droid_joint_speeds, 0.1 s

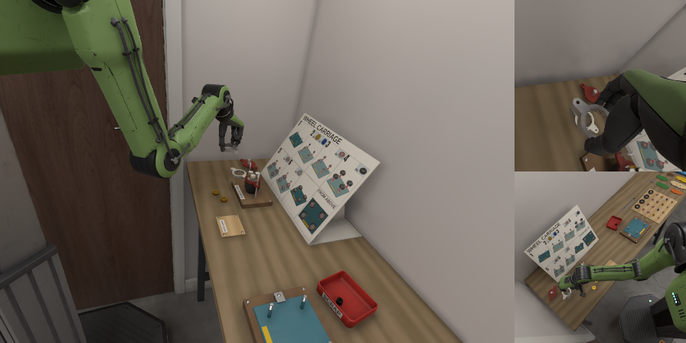R joints 8 7 107 -79 11, 520 -209 144, 0 -1 -100, 99 -17 0, 51, tips 15 12 124, 24 78 126, 6 77 125, -10 42 56. Torso joints 892. Base. Camera -287 -607 533, 83 28 -47, 38 -92 12

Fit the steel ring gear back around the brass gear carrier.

[-0.15, 0.43, 0.13, -0.14, 0.65, 0.63, 0.000, 0.000, 0.000, 0.000, 0.000, 0.000, 0.000, 0.000, 0.000, 0.000, 0.000, 0.000, 0.000, 0.000, 0.000, 0.00]
